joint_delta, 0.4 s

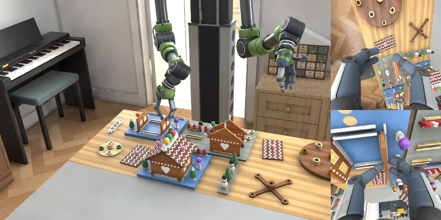R joints -35 6 85 -40 -98 -51, 504 -32 92, 34 7 -94, -1 100 6, 10, tips 0 -14 145, 12 13 147, -12 14 146. L joints 45 5 121 36 -91 127, 449 489 294, 17 12 -98, 95 -29 12, 30, tips 0 24 145, 12 -23 146, -12 -24 147. Torso joints 744. Base. Camera 1863 635 951, -79 -39 -48, -41 91 -7

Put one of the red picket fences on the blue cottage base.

R499496627496477284509t500495500i500504500m500504500 L500500500500500500501t500500500i500501500m500500500 B500500500
